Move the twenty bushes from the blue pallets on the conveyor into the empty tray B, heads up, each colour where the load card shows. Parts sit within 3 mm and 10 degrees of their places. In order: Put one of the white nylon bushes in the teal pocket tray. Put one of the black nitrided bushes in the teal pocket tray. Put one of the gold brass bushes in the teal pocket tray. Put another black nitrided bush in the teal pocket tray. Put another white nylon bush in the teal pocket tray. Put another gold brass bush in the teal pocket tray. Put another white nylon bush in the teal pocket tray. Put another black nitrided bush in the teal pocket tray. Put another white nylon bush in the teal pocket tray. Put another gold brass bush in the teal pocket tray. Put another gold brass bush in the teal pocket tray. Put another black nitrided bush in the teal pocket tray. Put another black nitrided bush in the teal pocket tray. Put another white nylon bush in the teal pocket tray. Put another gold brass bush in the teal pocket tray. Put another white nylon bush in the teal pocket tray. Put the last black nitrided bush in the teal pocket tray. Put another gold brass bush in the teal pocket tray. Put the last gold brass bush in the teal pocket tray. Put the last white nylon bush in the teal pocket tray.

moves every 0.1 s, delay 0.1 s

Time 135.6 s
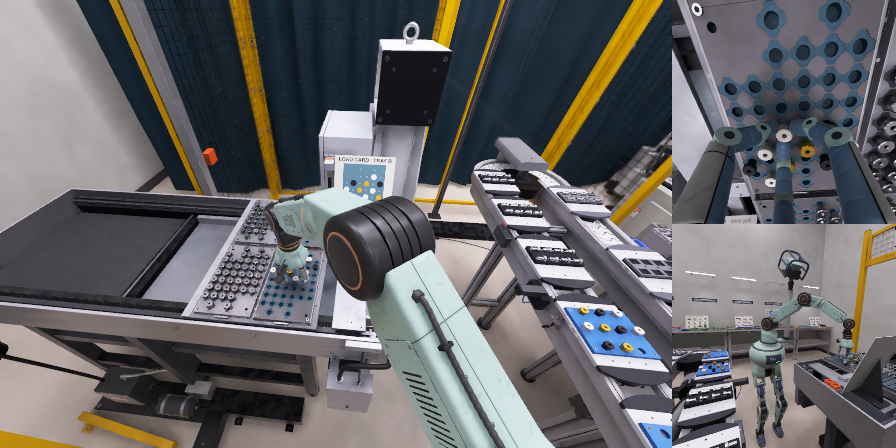C542 R470656365500600500426500567016t500484646i514508646m486508646e512553302

R500492500t500493500i505503500m494503500
R501486499t500496500m497502500
R503483499
R514483496500501500500
R526485492500502500500
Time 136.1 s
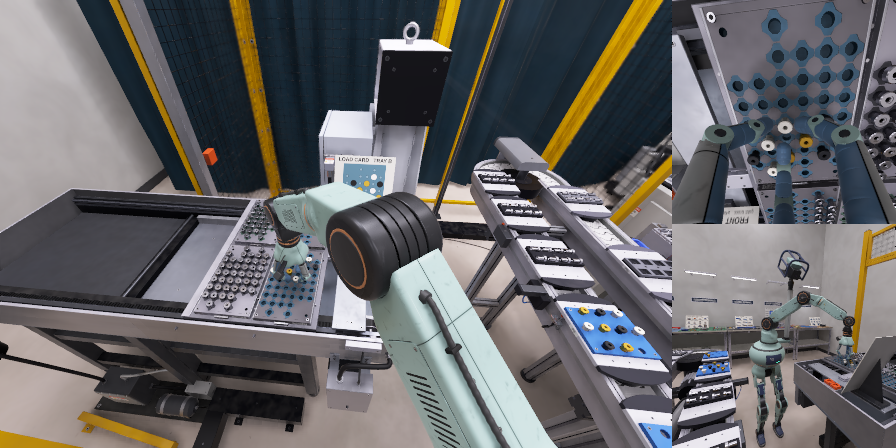C541 R470651365500600500426500567029t500477646i520511646m480511646e513550300

R537487489500503500500
R544490487500504500500
R549492485500504500500
R551493484499505500500
R551493483499506499500
